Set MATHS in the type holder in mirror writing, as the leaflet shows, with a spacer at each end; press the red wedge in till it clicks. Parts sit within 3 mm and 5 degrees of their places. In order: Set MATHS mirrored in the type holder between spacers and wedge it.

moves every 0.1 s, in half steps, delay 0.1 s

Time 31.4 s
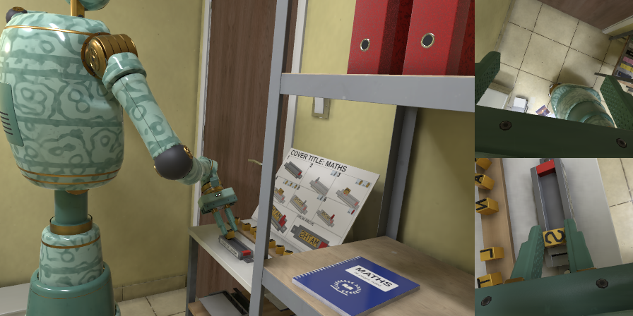C511 R504608520545575451415520452023e464547479 L373505668535590526563498423110e285452634

R496502498498500504500
R499502499494500511500
R500504500488500522500
R500506503486500523500
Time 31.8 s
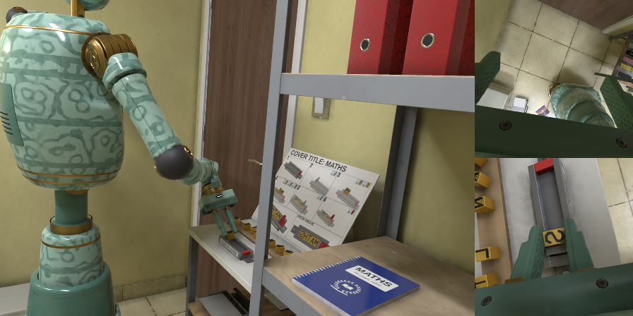C511 R504609520540576449414513451023e465547481 L373505668535590526563498423110e285452634

R498506504489500518500
R498506504
R499506501498500504500
R500506500
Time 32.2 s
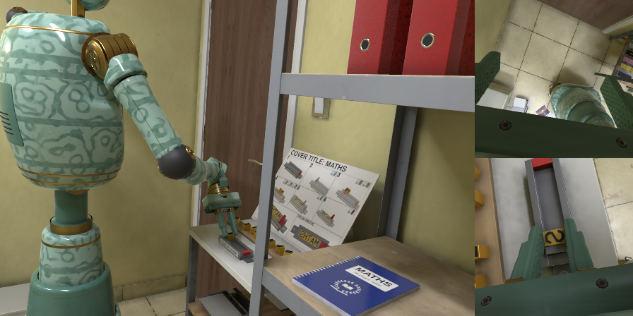C511 R504610521532577444413501451023e465548485 L373505668535590526563498423110e285452634

hold
hold
R500500500
hold
hold
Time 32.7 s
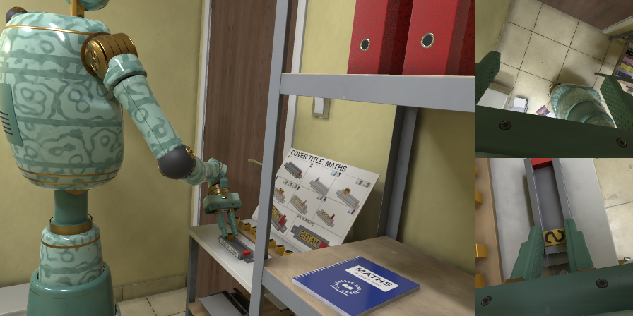C511 R504611521532577444413500451023e465548485 L373505668535590526563497423110e285452634

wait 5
R500500500500500500510
R500500500500500500506
hold
hold
R500496500
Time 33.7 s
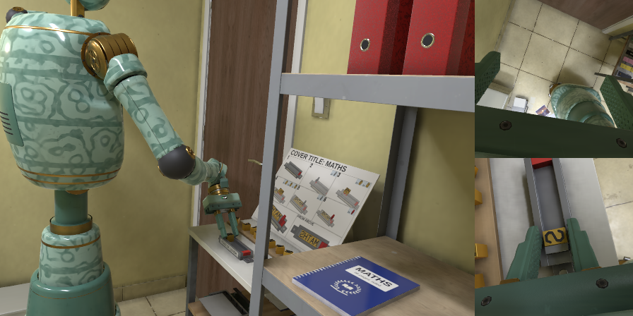C511 R504611521532577444413500451029e465548485 L373505668535590526563498423110e285452634

R500482497
R502464496500496500500
R501446507500484500500
R500436527500472500500
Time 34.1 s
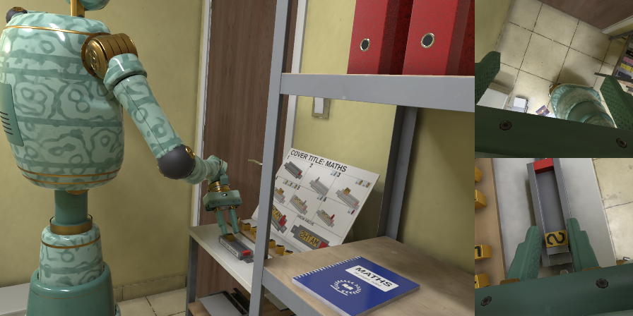C511 R504606521533577445414500449029e465547482 L373505668535590526563497423110e285452634

R500440559500460500500
R499454591499452499505
R497474612499448499500
R495492622500444500500
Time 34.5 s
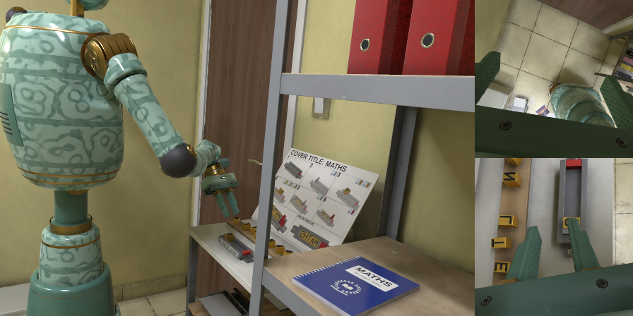C511 R504595535548576457433501426034e468547488 L373505668535590526563498423110e285452634

R494506620500444503500
R494514614501446501500
R495522586500456500500
R496528558500470500500
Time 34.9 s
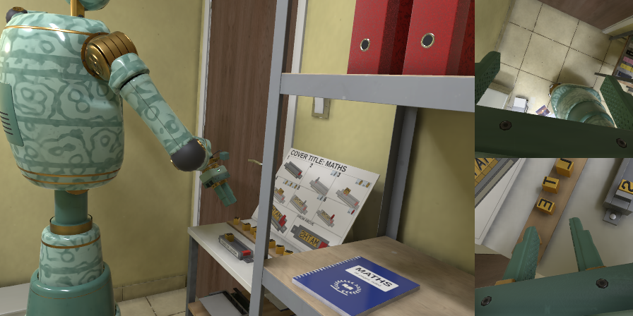C511 R503596559560576478466500406034e472544500 L373505668535590526563498423110e285452634

R496522528501486501500
hold
R500502500503498500500
hold
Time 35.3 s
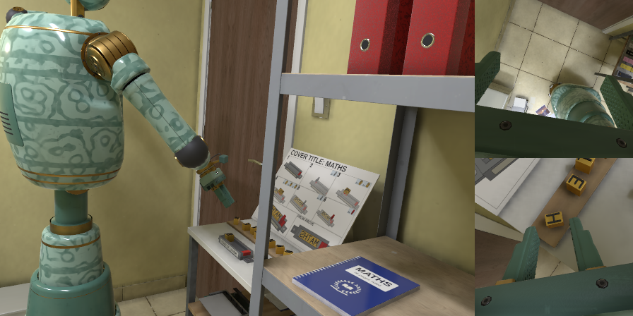C511 R502600564562577483475500403034e473544502 L373505668535590526563498423110e285452634

hold
R511518498
R523536495
R531546493
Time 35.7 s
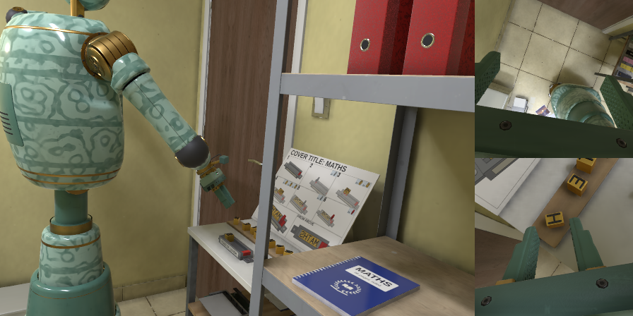C511 R504602564562576484475500403034e473543502 L373505668535590526563497423110e285452634

R534546493500500500500
R529536493
R519524494500500500500
R510512496
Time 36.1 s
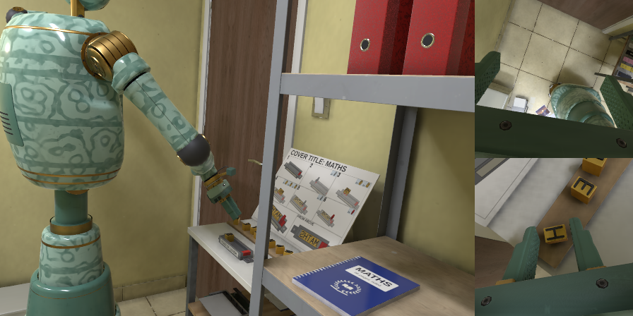C511 R510611563563576484475500403034e473543504 L373505668535590526563498423110e285452634

hold
hold
hold
R500500500500500500481
hold
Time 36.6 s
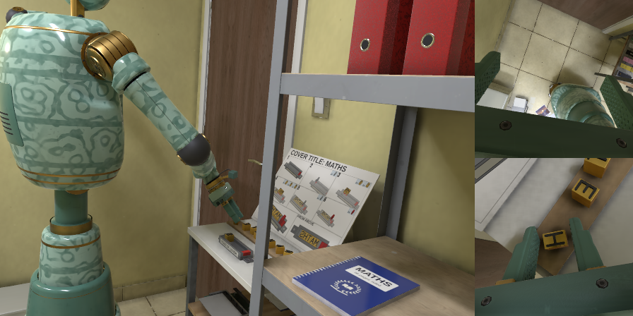C511 R511612563563576484475500403034e474543504 L373505668535590526563497423110e285452634

hold
R499498499
hold
hold
hold
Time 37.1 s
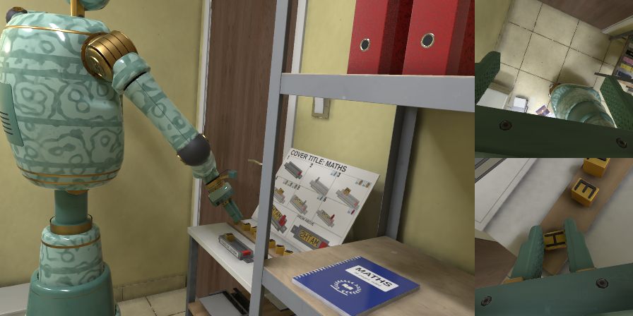C511 R511612562562576484475500403023e474543504 L373505668535590526563498423110e285452634

R501482501
R500464503
R500452497501506499500e512488489
R498450486501514499500
R496456460504524499500
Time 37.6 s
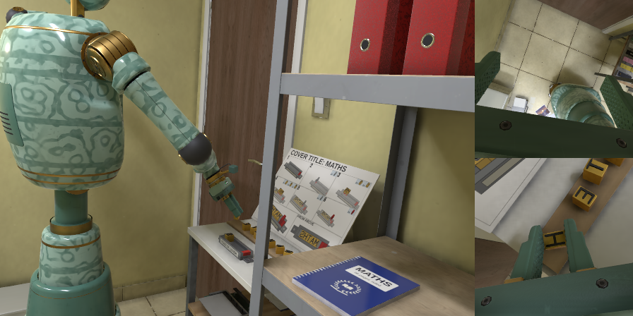C511 R511604562562576483472501404023e475541501 L373505668535590526563497423110e285452634

R493468430507534496500
R491482402509544495500
R489490388510552493500
R488496383509554492500
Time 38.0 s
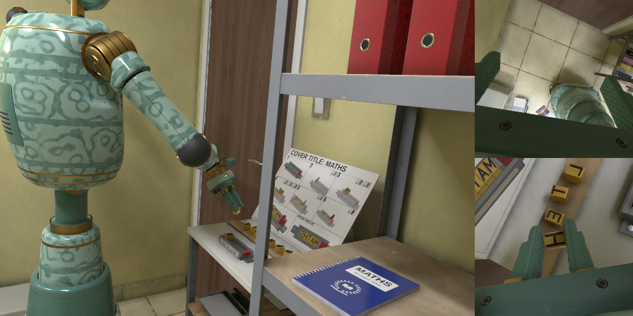C511 R509599547558576472449507414023e473542489 L373505668535590525563497423110e285452634

R488502389507554490500
R487510395507552490500
R489516402506548492500
R490522427505536493500
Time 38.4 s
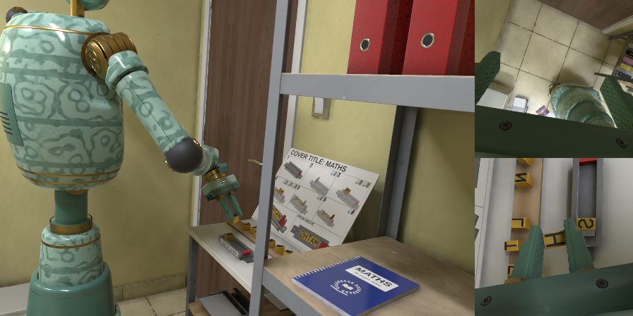C511 R507600525549576457422516439023e469542476 L373505669535590525563497423110e285452634

R493526454502524496500
R497518479500512497500
hold
hold
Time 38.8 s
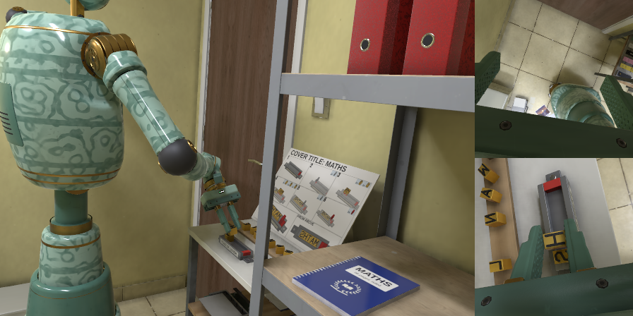C511 R506604516545575451415520452023e467543474 L373505668535590526563497423110e285452634

hold
R500502500
R500506500
R500510500
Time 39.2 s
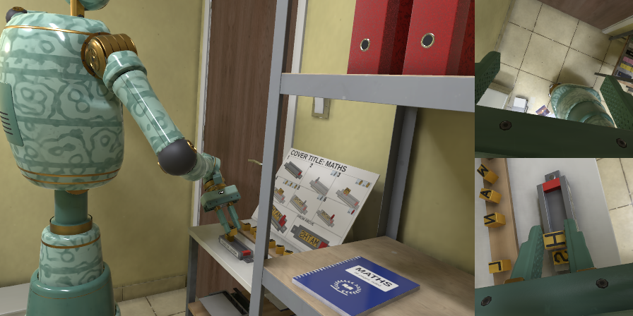C511 R506605516545575451415519452023e467543475 L373505668535590526563498423110e285452634

R500510500
R500510500
R500512500
R500512500
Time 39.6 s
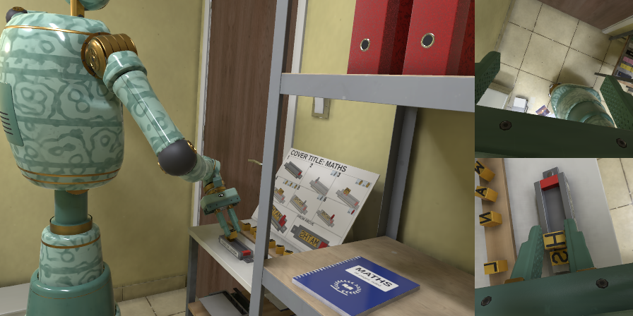C511 R506607516545575451415520452023e467543475 L373505668535590526563498423110e285452634

R500510500
R497508500
R496504498499500501500
R496502498495500507500
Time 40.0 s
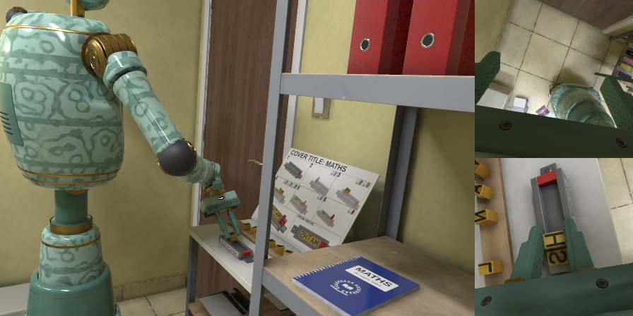C511 R506609516545575451415519452023e467544476 L373505668535590526563498423110e285452634

R499504499491500517500
R500506500488500522500e512500522
R500506503489500521500
R500506503491500517500
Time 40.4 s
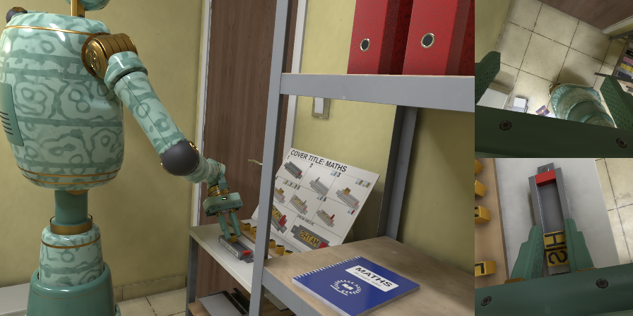C511 R506610517535576446413505451023e469544480 L374505669535590526563498423110e285452634

R499506501
R500506500
hold
hold
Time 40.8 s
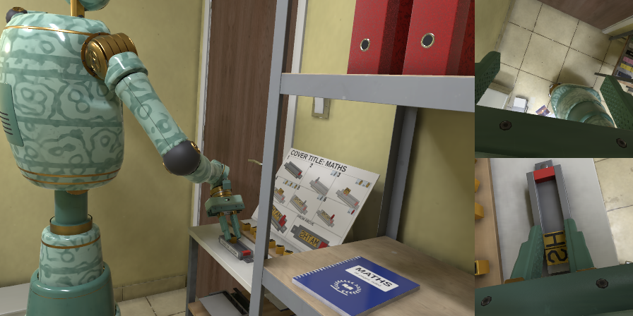C511 R506611517532576444413501451023e469544482 L373505668535590526563497423110e285452634

hold
R500500500
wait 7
R500500500500500500510
R500500500500500500506
hold
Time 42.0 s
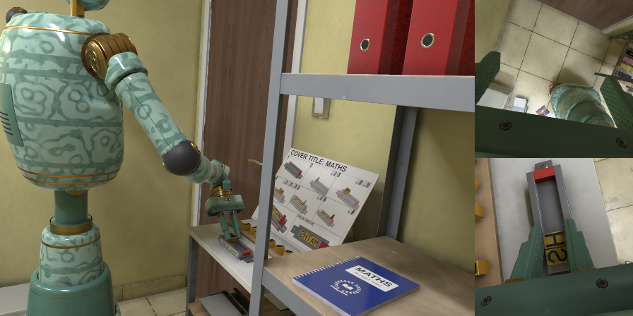C511 R506611517532576444413500451033e469544482 L373505668535590526563497423110e285452634

R499488499
R500472497
R503454503500498500500
R505442512500496500500
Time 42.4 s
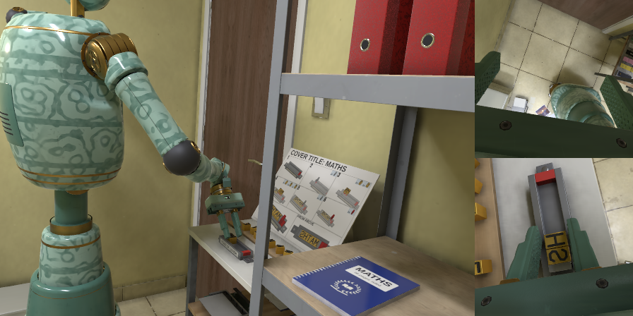C511 R506607517532576444413501451029e469544480 L373505668535590526563497423110e285452634

R514442530500496500500
R523452552500496500505
R534468578500494500500
R538484595500494500500
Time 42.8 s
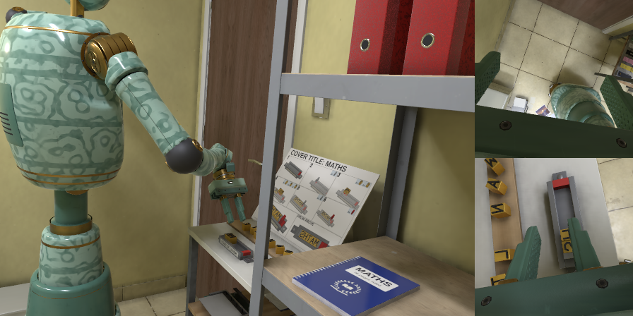C511 R510596525534577446415501448034e471544488 L373505668535590526563498423110e285452634

R541498601500492500500
R538510595500492500500
R531518575500494500500
R521524549
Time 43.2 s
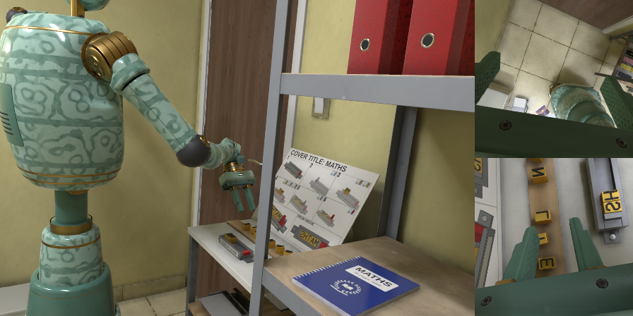C511 R518597545536576446417499444034e474542508 L373505669535590526563498423110e285452634

R510518523501496499500
R502508509
R500502500
hold
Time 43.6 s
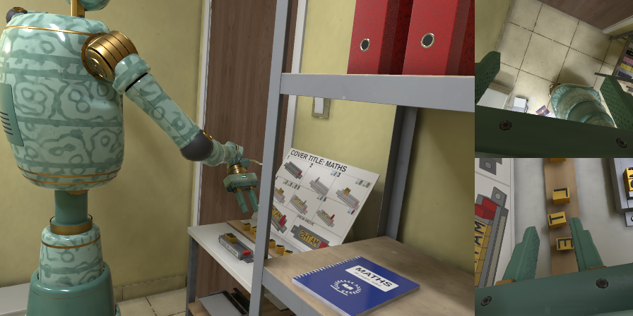C511 R520599549537576447418500442034e474541512 L373505668535590526563498423110e285452634

R501502499
R505516490
R509532481
R514544471500498500500
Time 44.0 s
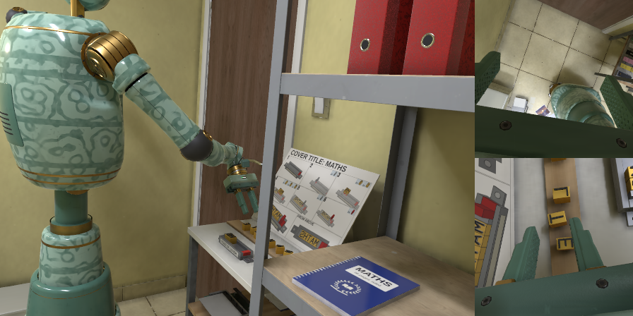C511 R520602548537576447418500442034e474541511 L373505669535590526563497423110e285452634

R515546470
R515538472
R512528481
R507514490
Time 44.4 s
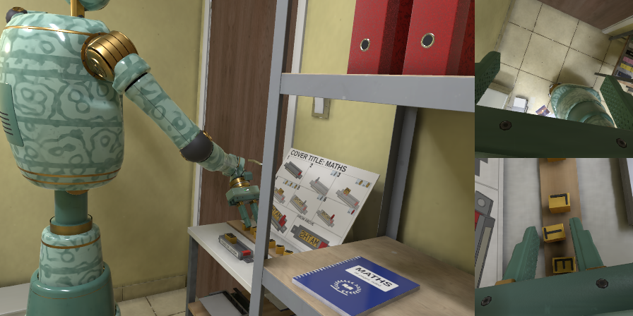C511 R524610542538576448419500442034e474541510 L373505668535590526563497423110e285452634

hold
hold
R500500500501500501481
hold
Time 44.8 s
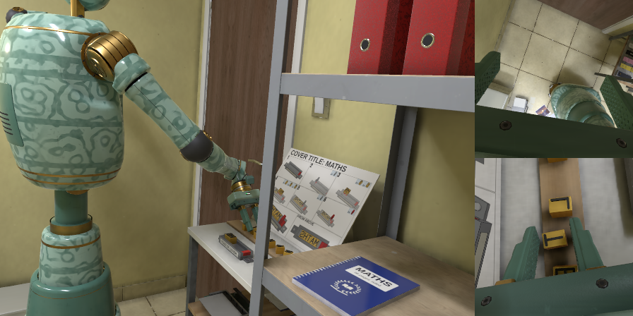C511 R524612542538576448419500441032e475541510 L373505668535590526563497423110e285452634

R499500499500500500500
hold
hold
R501500499500500500490
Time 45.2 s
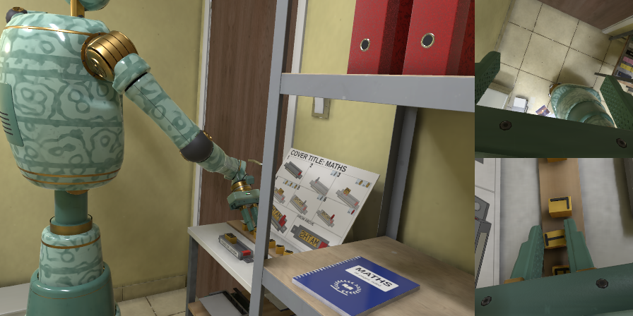C511 R524612542538577448419500441023e475541510 L373505668535590526563497423110e285452634

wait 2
R500484500
R501466501
R499454499501502499500
R495452491
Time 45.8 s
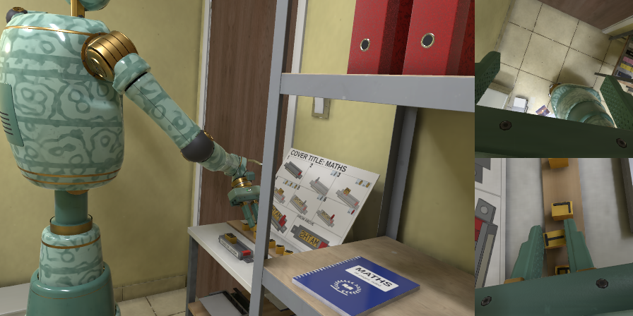C511 R524606542538577448419501442023e476541507 L374505668535590526563498423110e285452634

R483460470503504494500
R470472446505506490500e499502425
R457486423505508487500
R449494409506510486500
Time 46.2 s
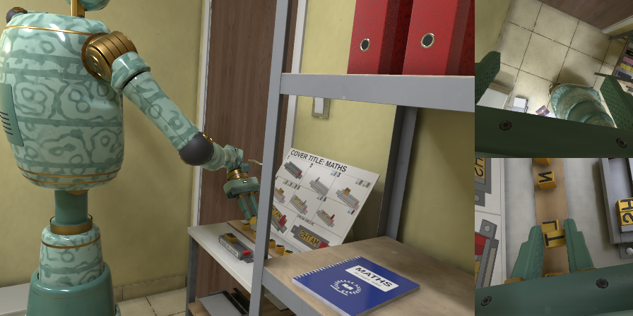C511 R519600532541576450417508444023e475541492 L373505669535590525563497423110e285452634

R446502406508510488500
R451510414508510488500
R464520438505508490500
R476524459502506493500
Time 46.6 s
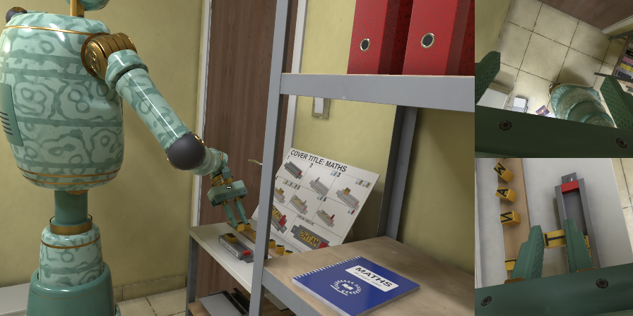C511 R509602515545575452415518450023e471539473 L373505668535590526563497423110e285452634

R488516481
hold
hold
hold
R500502500
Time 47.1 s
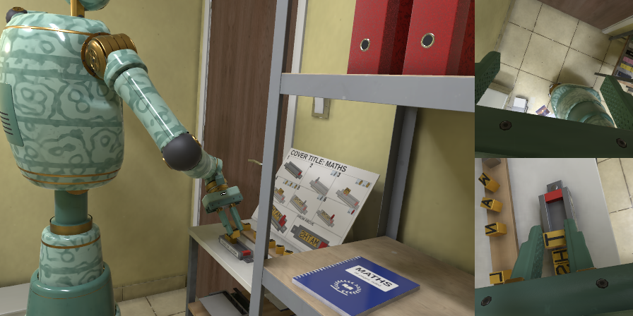C511 R508604513545575451415519451023e470539472 L373505668535590526563497423110e285452634

R500508500
R500510500
R501510501
R501510501
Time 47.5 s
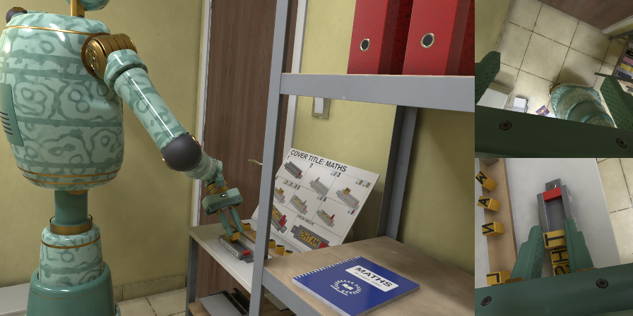C511 R508606513545575451415519451023e470540473 L373505668535590526563498423110e285452634

R500512500
R499512499
R499510499
R497508500
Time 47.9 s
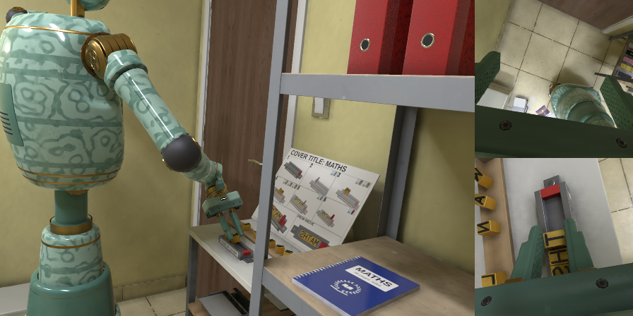C511 R508608513545575451415519451023e470540473 L373505668535590526563498423110e285452634

R496504498500500503500
R496502498497500508500
R499502499491500517500
R500504500488500522500
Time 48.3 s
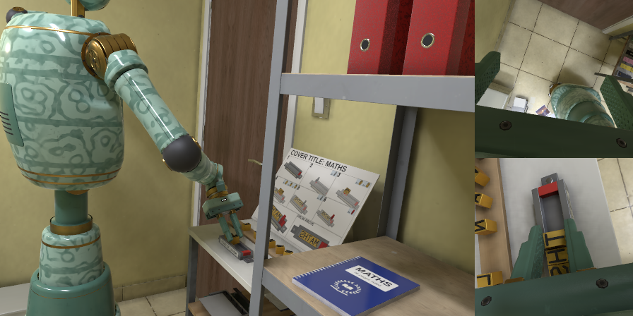C511 R508609513541576449414513451023e470541475 L374505669535590526563498423110e285452634

R500506503489500521500
R498508504492500515500
R500508503495500507500
R500506500
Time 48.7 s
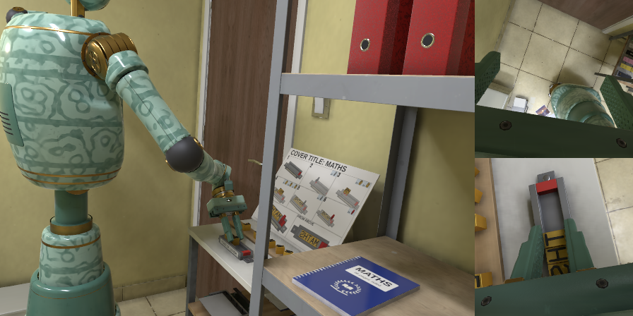C511 R508611514532577444413501451023e471542479 L374505668535590526563498423110e285452634

hold
R500502500500500500500
hold
hold
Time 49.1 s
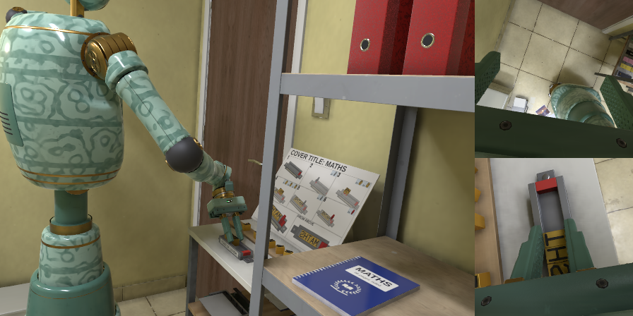C511 R508611514532576444413500451023e471542480 L373505668535590526563497423110e285452634

R500500500
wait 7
R500500500500500500510
R500500500500500500506
R500498500
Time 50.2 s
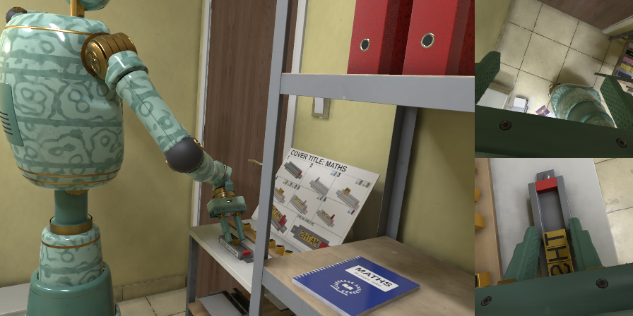C511 R508611514532576444413500451030e471542480 L373505668535590526563497423110e285452634

R500484500
R499468499501502501500
R501448499506510503500
R508432500511520506500
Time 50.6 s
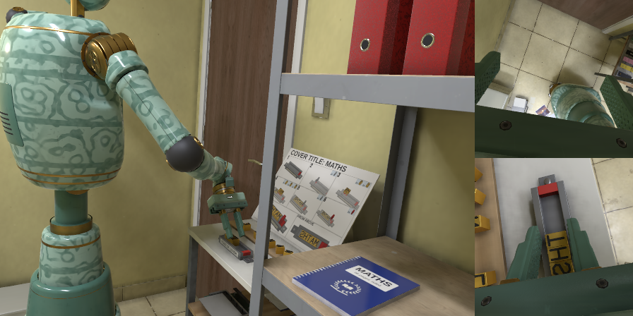C511 R508605514530578445412500453029e472540477 L373505668535590526563497423110e285452634

R531432498515524508500
R555442498518526508505
R581462496521532508500
R599482498522536507500
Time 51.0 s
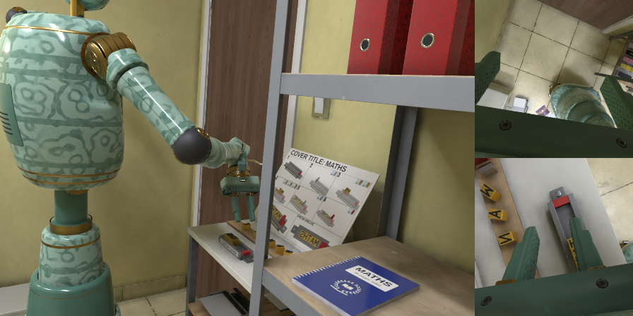C511 R518593513515586451404500471034e477534477 L373505668535590526563497423110e285452634

R605502499524536505500
R599512498525534504500
R578522499520526501500
R551526499513516499500
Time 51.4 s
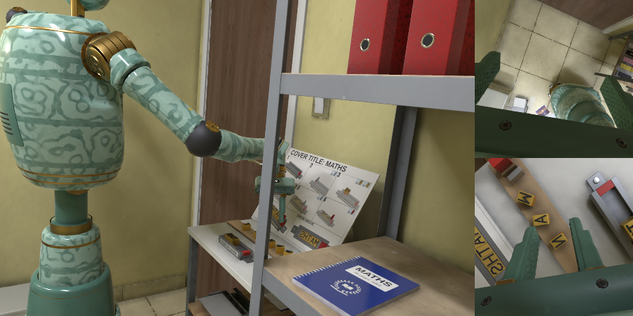C511 R538595513501593463400498494034e482532487 L374505668535590526563498423110e285452634

R524518500507506496500
hold
hold
hold
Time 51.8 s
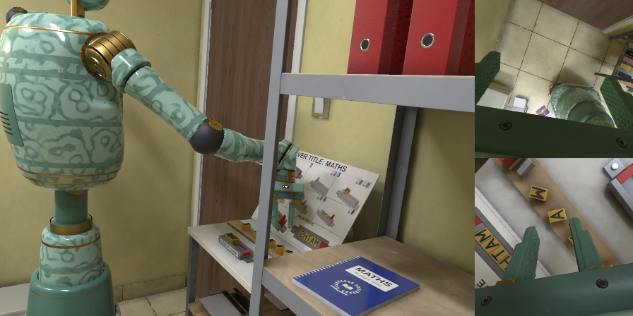C511 R541597513501594466400500497034e483531489 L373505668535590526563498423110e285452634

R497522494
R496546490499498501500
R495558486
R496556484
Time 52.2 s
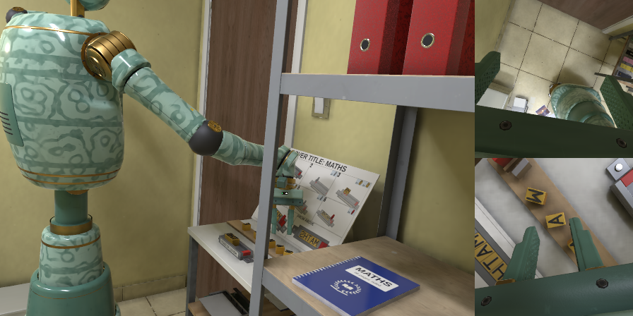C511 R540605511501594465400499496034e482533492 L373505668535590526563497423110e285452634

R498546483
R498532489
R499514493
hold
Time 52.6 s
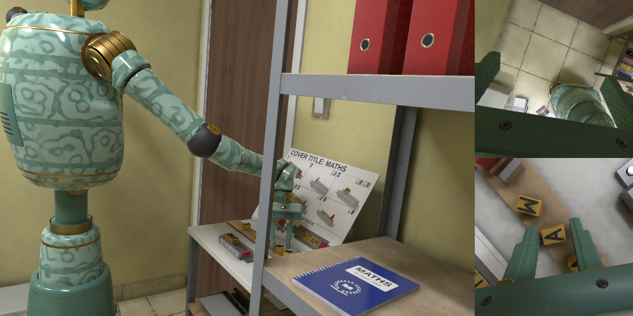C511 R540613509501594465400499496034e481534493 L373505668535590526563498423110e285452634

hold
hold
R501500499500500500482
hold
hold
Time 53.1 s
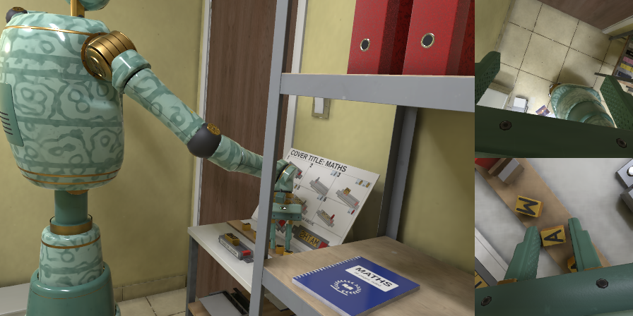C511 R540612509501594465400499496024e481534493 L373505668535590526563497423110e285452634

hold
hold
R500500500500500500490
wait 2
R501484501
R501466501
R499452499500496497500
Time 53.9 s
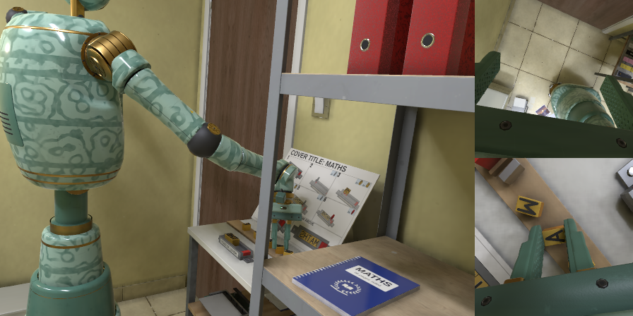C511 R540611509501594465400500496023e481534492 L374505668535590526563498423110e285452634

R490452498500492497500
R469460499500484494500
R443472500500476492500
R416486501502466487500
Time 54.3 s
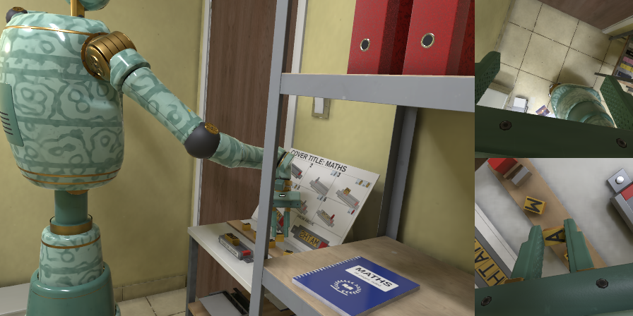C511 R536602509508594466401504487023e478533478 L374505669535590525563497423110e285452634

R402494503503462486500
R396504506506460486500
R408512506506462489500
R433520504505472493500
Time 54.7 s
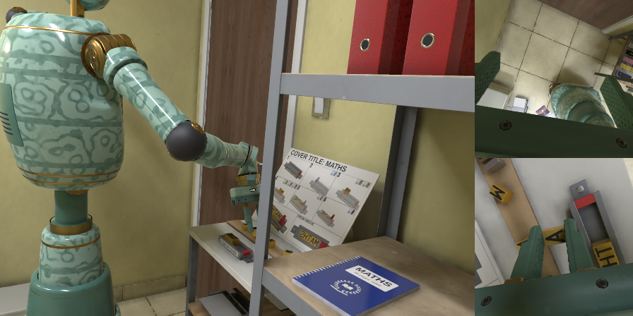C511 R517601510527593474409515462023e471530460 L373505668535590526563497423110e285452634

R459524503503482494500
R479518501
R492506500501496499500
hold
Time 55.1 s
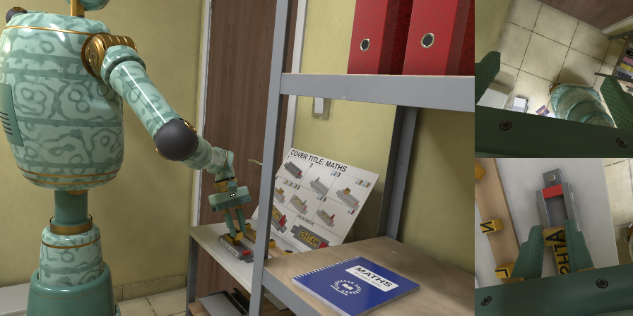C511 R510605510533592479414519452023e469530457 L373505668535590526563497423110e285452634

R500498500
hold
R501504501
R501508501
R500512500
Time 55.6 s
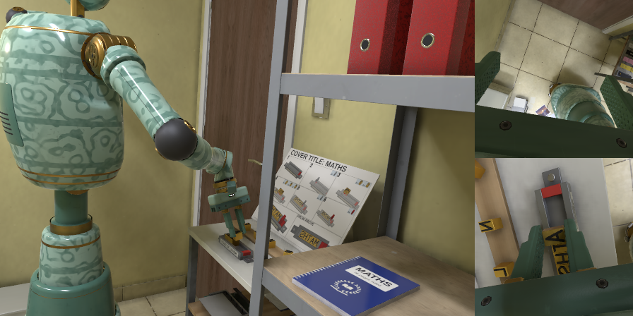C511 R510605510533592479415519452023e469530457 L373505668535590526563498423110e285452634

R500512500499500499500
R500512500
R500510500
R499510499
